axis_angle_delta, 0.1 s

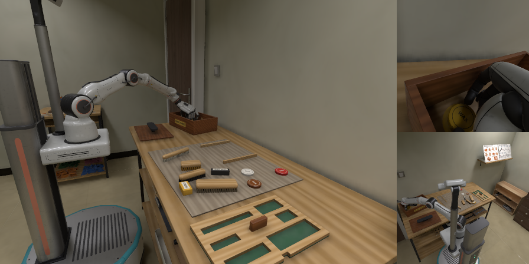R 831 378 28, 19 22 -96, 76 -65 0, 30, tips 24 30 154, 24 99 155, 9 64 89, -15 61 80, -31 60 72. Base. Camera 197 -1178 440, 40 87 -29, 91 -41 1

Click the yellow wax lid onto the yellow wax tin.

position: -0.2 0.0 -1.2; rotation: -0.55 0.83 -0.12 1.0; gripper: 1.5; thumb: 0.1 2.0 -0.5; index: 0.2 -1.7 -0.5; middle: 0.0 0.0 0.0; ring: 0.0 0.1 0.0; little: 0.1 0.0 0.0
base: 0.0 0.0 0.0
